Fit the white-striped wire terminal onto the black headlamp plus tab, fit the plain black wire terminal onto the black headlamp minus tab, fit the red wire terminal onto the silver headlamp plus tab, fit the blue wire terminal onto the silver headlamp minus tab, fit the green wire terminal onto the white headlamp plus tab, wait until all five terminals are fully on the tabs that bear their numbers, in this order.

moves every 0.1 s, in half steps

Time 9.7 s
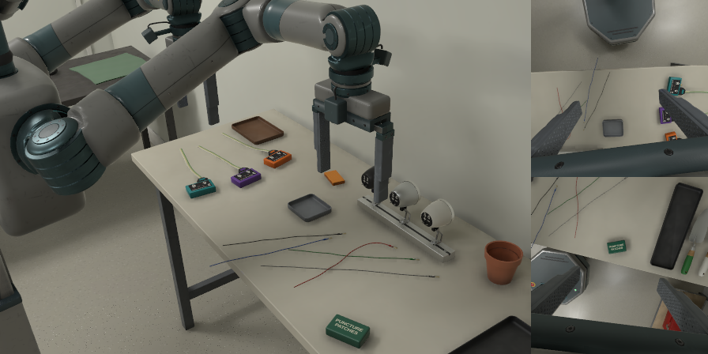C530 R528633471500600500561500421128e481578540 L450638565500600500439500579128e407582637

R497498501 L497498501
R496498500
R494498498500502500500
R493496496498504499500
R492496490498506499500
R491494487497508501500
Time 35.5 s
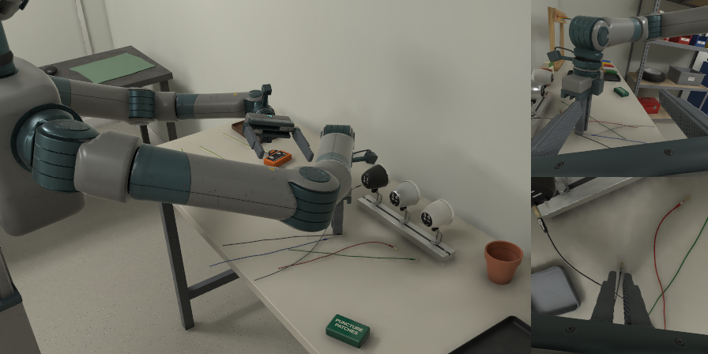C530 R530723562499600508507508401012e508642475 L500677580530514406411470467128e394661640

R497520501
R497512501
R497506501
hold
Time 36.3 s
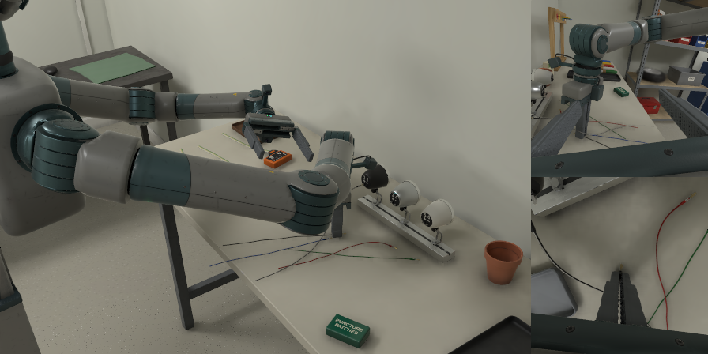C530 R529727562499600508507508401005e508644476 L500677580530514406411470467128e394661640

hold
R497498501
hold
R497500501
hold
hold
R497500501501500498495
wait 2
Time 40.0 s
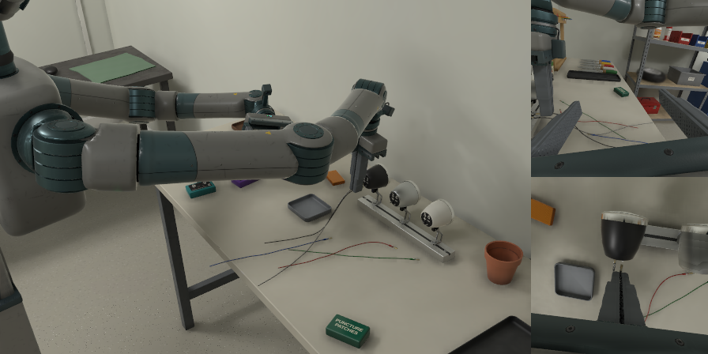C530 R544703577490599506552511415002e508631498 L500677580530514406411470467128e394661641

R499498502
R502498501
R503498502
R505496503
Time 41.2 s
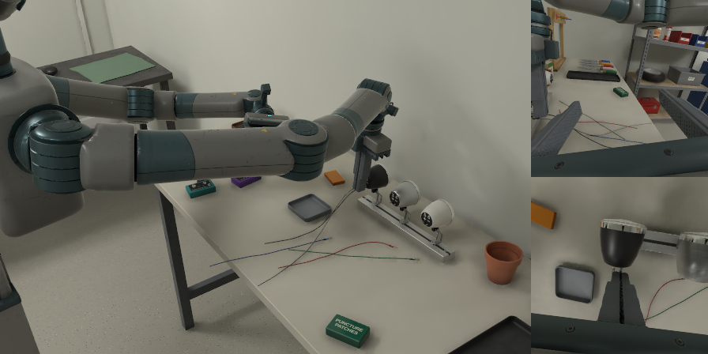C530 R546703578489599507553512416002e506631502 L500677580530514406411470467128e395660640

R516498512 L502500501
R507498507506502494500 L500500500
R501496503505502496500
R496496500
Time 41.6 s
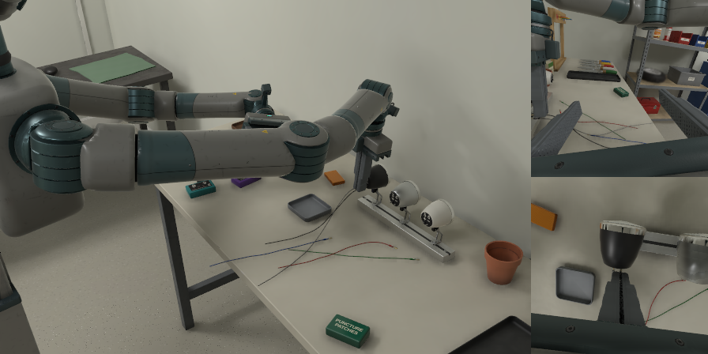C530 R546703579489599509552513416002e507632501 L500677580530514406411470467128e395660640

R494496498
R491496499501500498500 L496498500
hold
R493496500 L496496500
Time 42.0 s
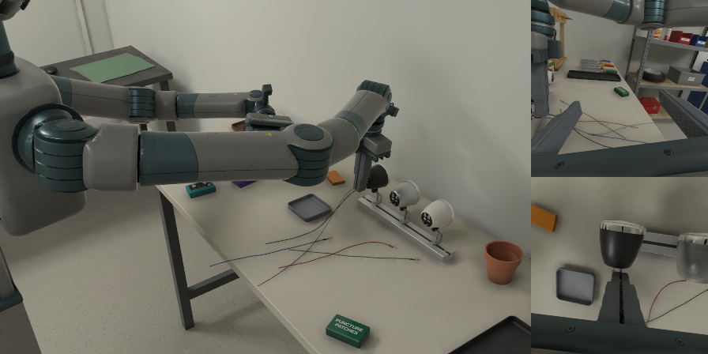C530 R546703579490599510552514416002e508632499 L501677581530514406411470467128e394661641

R492496497
hold
hold
R493496500
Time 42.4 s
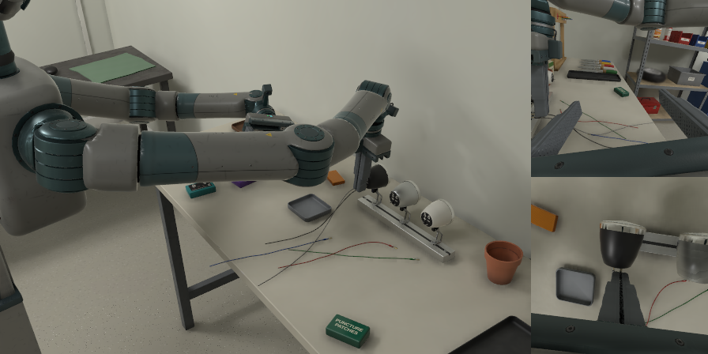C530 R546703579490599510552514416002e508632498 L501677580530514406411470467128e394661641

hold
hold
L496498500
R492496497
R492496497499500502510
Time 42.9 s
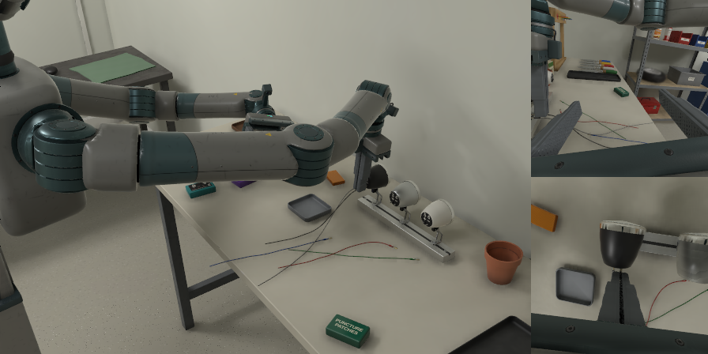C530 R546703579490599510552514416002e508632498 L501677580530514406411470467128e394661641

R492496497499500502506
R491494499
R496490500500500500500e500490512
R499480497500504500500
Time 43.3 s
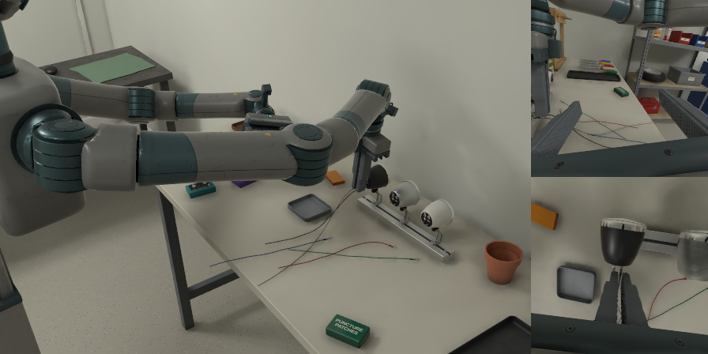C530 R545703578490599510552514416006e508632498 L500677580530514406411470467128e394661641

R503468495500512500500
R504464486498524499515
R507468474498534499500
R510480462498542499500
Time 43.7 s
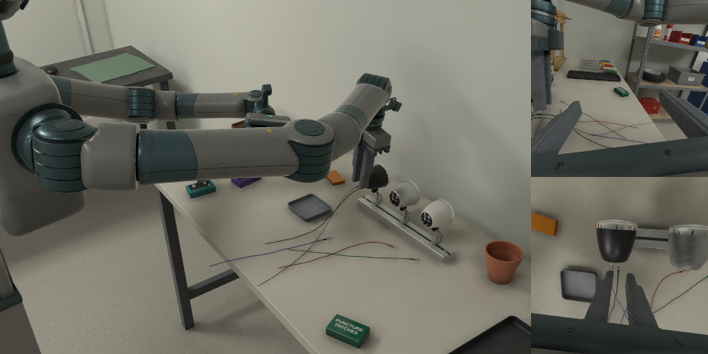C530 R546699577491599510545513412021e509628496 L500677580530514406411470467128e395660641

R515490450498548499500
R514496445498550499500
R516500441497550498500
R516502441497548498500
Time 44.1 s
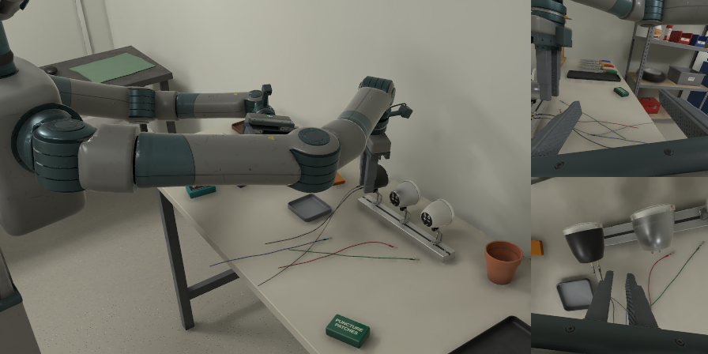C530 R550697568495599511516512402021e510629486 L501677580530514406411470467128e395660641

R515508443497548498500
R515514448498548499500e504502464
R517524451498550499500e501510469
R516532456498550499500e499514476
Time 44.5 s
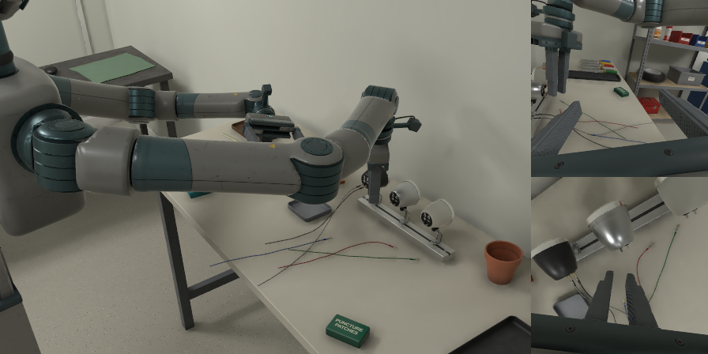C530 R553700559499599510488510401021e511629478 L500677580530514406411470467128e395660641

R515538458496550500500e496520483
R514540459497550498500e496520481
R517540459497548498500e497518486
R515542462498546499500
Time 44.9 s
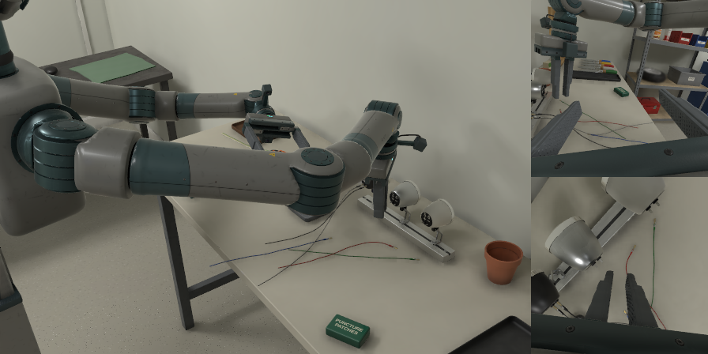C530 R556707552502600508461509408021e510632473 L501677580530514406411470467128e395661641

R515544465498542499500
R515550474498534499500
R514554485498522499500
R509552497498512499500
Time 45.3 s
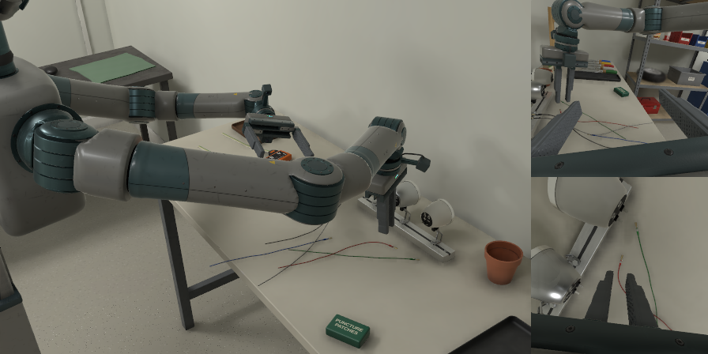C530 R559715547504600507443508419021e510636472 L500677580530514406411470467128e395660641

R506542502
R503526502
hold
hold
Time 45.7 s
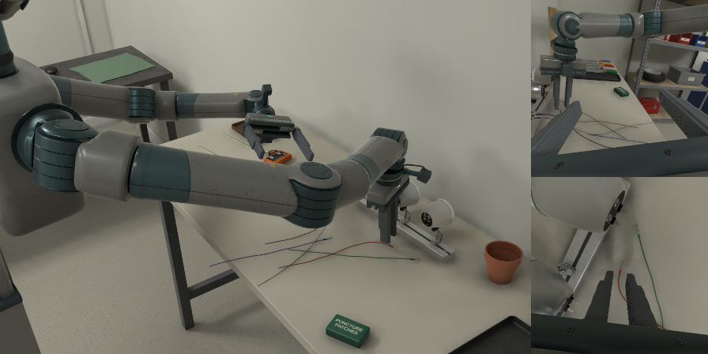C530 R560721548504600506441507420021e509639474 L501677580530514406411470467128e394660641

hold
R497508501500506500491
R497518501500512500500
R497526501500512500500
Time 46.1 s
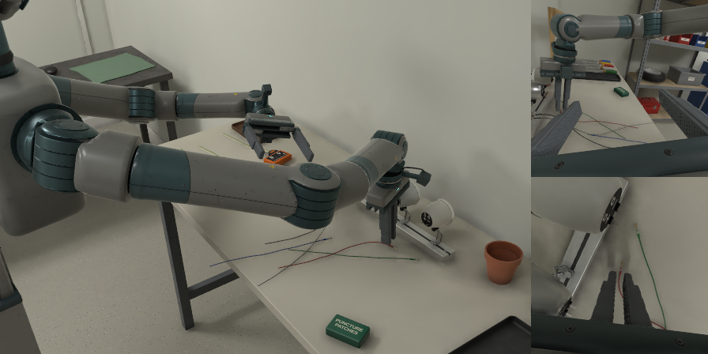C530 R560723548505600506438508422012e509640474 L500677580530514406411470467128e395660641

R498524499501510498500
R498520499
R497512501
hold
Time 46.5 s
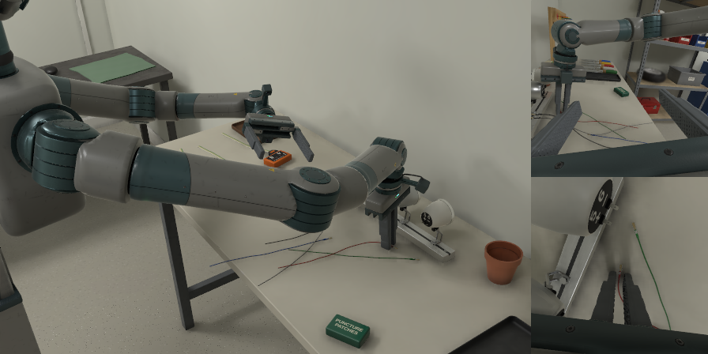C530 R561727548505600506435508424012e508642475 L500677580530514406411470467128e395660641

R497500501
R497500501500500500496
hold
hold
hold
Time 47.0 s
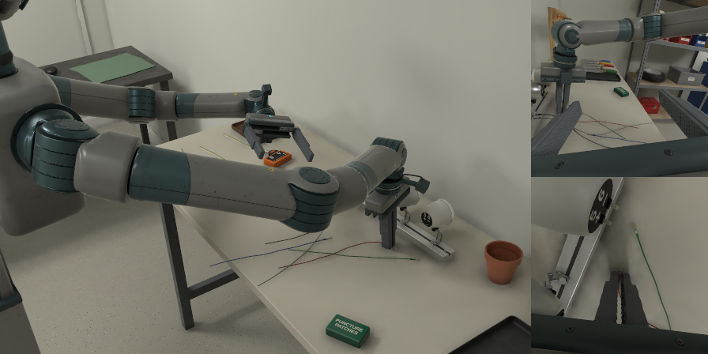C530 R561727548505600506435508424006e508642475 L500677580530514406411470467128e395660641

R497498501500500500494
hold
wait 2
R497496501
R497490501500498500500
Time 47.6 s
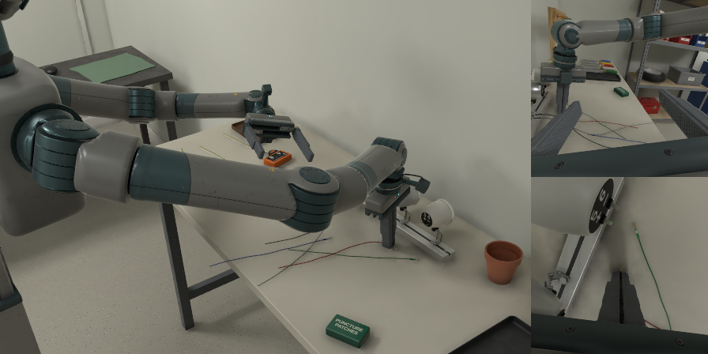C530 R561727548505600506435508424002e508642475 L500677580530514406411470467128e395661641

R497480501500494500500
R497470501500484500500
R496464502500474500500
R493464503500464500500
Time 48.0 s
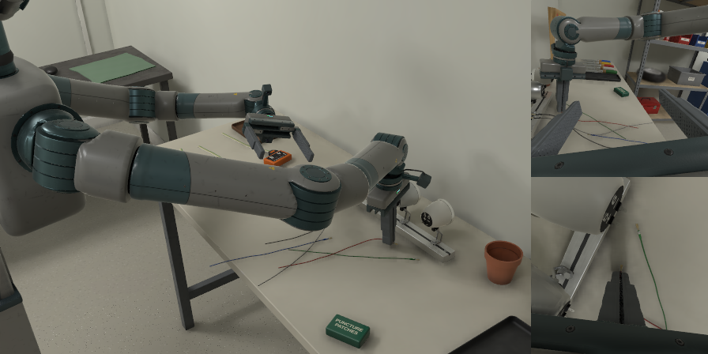C530 R561723548505600507441508420002e509641474 L500677580530514406411470467128e395660641

R493464503500458500500e504482505
R495464504500454500500e505478508
R495464504500452500500
R495464504500452500500
